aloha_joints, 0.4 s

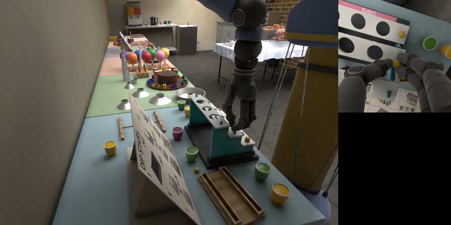R joints 89 31 -115 115 -67 -12 98, 615 -110 173, 1 1 -100, 28 96 1, 5, tips 0 -15 176, 15 13 178, -15 12 178. Torso joints 881. Base. Camera 1178 184 543, -57 -67 -47, -75 66 -3
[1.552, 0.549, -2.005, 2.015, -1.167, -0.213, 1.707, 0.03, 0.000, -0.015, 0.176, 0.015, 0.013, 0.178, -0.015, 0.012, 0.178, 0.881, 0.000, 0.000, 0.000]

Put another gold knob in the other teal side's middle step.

[1.538, 0.544, -2.020, 2.001, -1.148, -0.228, 1.695, 0.00, 0.000, -0.008, 0.174, 0.015, 0.007, 0.176, -0.015, 0.008, 0.176, 0.883, 0.000, 0.000, 0.000]
